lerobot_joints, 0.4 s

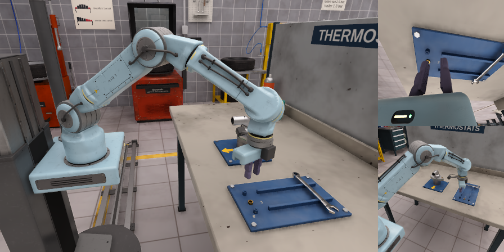R joints 33 49 2 72 -20 69 18, 596 -331 77, 0 1 -100, 93 37 1, 24. Torso joints 497. Base. Camera 312 -816 440, 17 90 -39, 98 -19 0
{"j1.pos": 32.8, "j2.pos": 49.4, "j3.pos": 1.9, "j4.pos": 71.6, "j5.pos": -20.3, "j6.pos": 69.4, "j7.pos": 18.2, "grip.pos": 33, "t1.pos": 496.6, "forward.pos": 0.0, "left.pos": 0.0, "turn_left.pos": 0.0}

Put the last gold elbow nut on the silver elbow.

{"j1.pos": 37.7, "j2.pos": 52.3, "j3.pos": 2.7, "j4.pos": 70.5, "j5.pos": -20.4, "j6.pos": 67.5, "j7.pos": 11.2, "grip.pos": 33, "t1.pos": 496.6, "forward.pos": 0.0, "left.pos": 0.0, "turn_left.pos": 0.0}
